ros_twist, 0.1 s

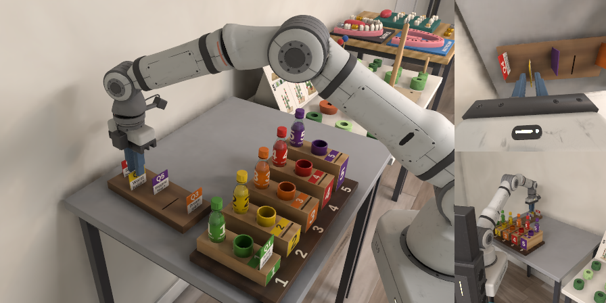R 732 -168 856, 1 0 -100, -82 57 -1, 18. Base. Camera 471 610 1417, 5 -84 -54, -100 -6 1

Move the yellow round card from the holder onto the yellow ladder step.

twist: {linear: {x: 0.000, y: 0.000, z: -0.056}, angular: {x: 0.00, y: 0.00, z: 0.00}}
gripper: {position: 0.018}
cmd_vel: {linear: {x: 0.000, y: 0.000}, angular: {z: 0.00}}
